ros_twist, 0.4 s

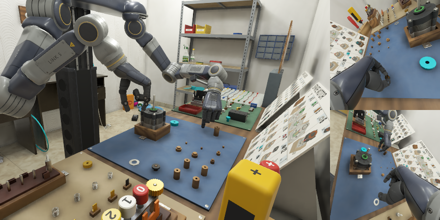R 407 -161 154, 0 0 -100, 59 81 0, 21, tips 15 22 124, 15 72 126, 7 44 74, -10 40 66, -22 39 60. L 524 148 31, -9 -3 -100, -33 94 0, 3, tips 15 -33 124, 16 -58 125, 6 -44 70, -10 -40 62, -21 -39 56. Base. Camera 764 -585 332, -49 82 -32, 85 53 6

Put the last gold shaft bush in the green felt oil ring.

right_twist: {linear: {x: 0.000, y: 0.000, z: 0.000}, angular: {x: 0.00, y: 0.00, z: 0.00}}
right_gripper: {position: 0.021}
right_thumb: {thumb_x: 0.000, thumb_y: 0.000, thumb_z: 0.000}
right_index: {index_x: 0.000, index_y: 0.000, index_z: 0.000}
right_middle: {middle_x: 0.000, middle_y: 0.000, middle_z: 0.000}
right_ring: {ring_x: 0.000, ring_y: 0.000, ring_z: 0.000}
right_little: {little_x: 0.000, little_y: 0.000, little_z: 0.000}
left_twist: {linear: {x: -0.074, y: -0.077, z: 0.140}, angular: {x: 0.00, y: -0.01, z: 0.16}}
left_gripper: {position: 0.000}
left_thumb: {thumb_x: 0.000, thumb_y: 0.000, thumb_z: 0.000}
left_index: {index_x: 0.000, index_y: 0.000, index_z: 0.000}
left_middle: {middle_x: 0.000, middle_y: -0.001, middle_z: -0.008}
left_ring: {ring_x: 0.000, ring_y: -0.002, ring_z: -0.005}
left_little: {little_x: -0.002, little_y: -0.001, little_z: -0.004}
cmd_vel: {linear: {x: 0.000, y: 0.000}, angular: {z: 0.000}}
